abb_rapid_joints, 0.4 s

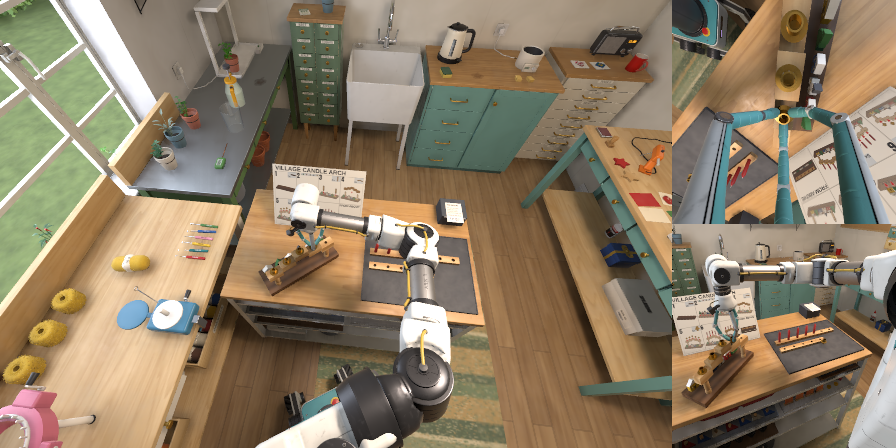R joints 71 39 -75 99 76 -96 72, 604 -173 182, -2 -1 -100, 97 -25 -1, 14, tips 0 -14 199, 12 7 199, -12 6 200. Torso joints 478. Base. Camera 55 -23 1175, 51 -23 -83, -40 -91 1
MoveAbsJ [71.3,39.0,-75.2,98.9,76.1,-95.6,71.7], vmax, fine, tool0;
g_MoveTo 14.5;
Set_thumb [0.0,-13.8,199.4];
Set_index [11.8,6.6,199.4];
Set_middle [-12.2,6.1,199.5];
Set_torso [478.2];
Set_base [0.0,0.0,0.0];

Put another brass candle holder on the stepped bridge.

MoveAbsJ [71.6,39.0,-75.1,98.9,76.3,-95.8,71.6], vmax, fine, tool0;
g_MoveTo 17.9;
Set_thumb [0.0,-15.1,199.6];
Set_index [13.1,7.0,199.6];
Set_middle [-13.6,6.5,199.8];
Set_base [0.1,0.1,0.0];
